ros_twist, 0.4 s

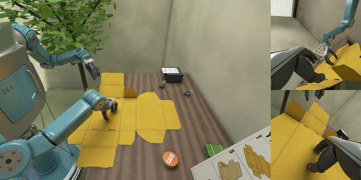R 525 31 17, 0 0 -100, 36 93 0, 46, tips 15 16 124, 21 78 125, 4 77 125. L 412 244 127, 42 -51 -75, -48 58 -66, 50, tips 16 -15 124, 21 -80 125, 4 -80 125. Base. Camera 662 -465 562, 0 80 -60, 100 1 1

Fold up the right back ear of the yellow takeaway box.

right_twist: {linear: {x: 0.007, y: -0.013, z: 0.023}, angular: {x: 0.02, y: -0.01, z: -0.01}}
right_gripper: {position: 0.054}
right_thumb: {thumb_x: 0.000, thumb_y: -0.008, thumb_z: 0.000}
right_index: {index_x: 0.000, index_y: 0.009, index_z: 0.000}
right_middle: {middle_x: 0.001, middle_y: 0.009, middle_z: -0.001}
left_twist: {linear: {x: -0.001, y: -0.025, z: -0.002}, angular: {x: 0.00, y: 0.00, z: 0.00}}
left_gripper: {position: 0.051}
left_thumb: {thumb_x: 0.000, thumb_y: 0.000, thumb_z: 0.000}
left_index: {index_x: 0.000, index_y: 0.000, index_z: 0.000}
left_middle: {middle_x: 0.000, middle_y: 0.000, middle_z: 0.000}
cmd_vel: {linear: {x: 0.000, y: 0.000}, angular: {z: 0.000}}
